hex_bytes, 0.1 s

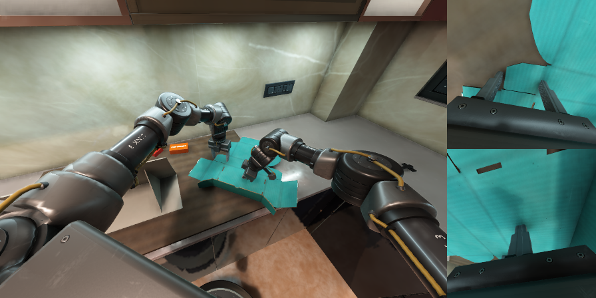R 104 587 458, -23 94 25, -38 15 -91, 0. L -16 590 593, 4 100 -1, 93 -4 -37, 71. Base. Head 22 42. Camera 616, 0 67 75, 100 0 0

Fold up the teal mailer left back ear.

80080280082B7FD7FCFF28038087DC8008008005C5800800800800800
